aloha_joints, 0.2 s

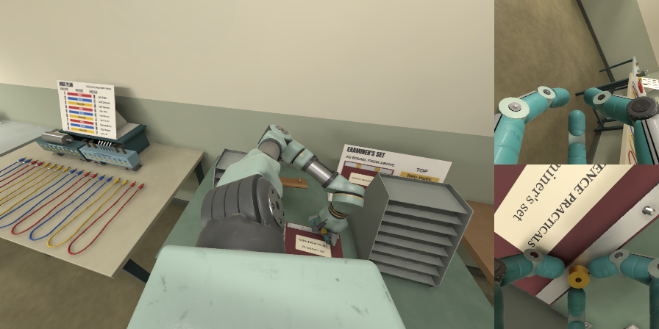R joints -29 74 -125 116 -40 -89 -107, -255 -411 88, 0 0 -100, 4 -100 0, 27, tips 0 -21 132, 19 11 132, -19 11 132. L joints -6 49 -32 129 -11 -61 -93, 461 287 162, 94 0 -34, 34 0 94, 17, tips 0 17 147, 14 -9 147, -15 -8 147. Torso joints 483. Base. Head -86 42. Camera 27 -84 726, 5 -74 -67, -100 -7 0
[-0.104, 0.857, -0.552, 2.254, -0.185, -1.062, -1.620, 0.12, 0.000, 0.017, 0.147, 0.014, -0.009, 0.147, -0.015, -0.008, 0.147, -0.506, 1.295, -2.184, 2.029, -0.691, -1.552, -1.864, 0.19, 0.000, -0.021, 0.132, 0.019, 0.011, 0.132, -0.019, 0.011, 0.132, 0.483, 0.000, 0.000, 0.000, -1.499, 0.731]

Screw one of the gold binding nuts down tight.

[-0.104, 0.857, -0.552, 2.253, -0.185, -1.061, -1.620, 0.12, 0.000, 0.017, 0.146, 0.014, -0.009, 0.147, -0.015, -0.008, 0.147, -0.477, 1.291, -2.218, 2.030, -0.681, -1.565, -2.518, 0.13, 0.000, -0.016, 0.132, 0.015, 0.009, 0.132, -0.015, 0.009, 0.132, 0.483, 0.000, 0.000, 0.000, -1.499, 0.731]
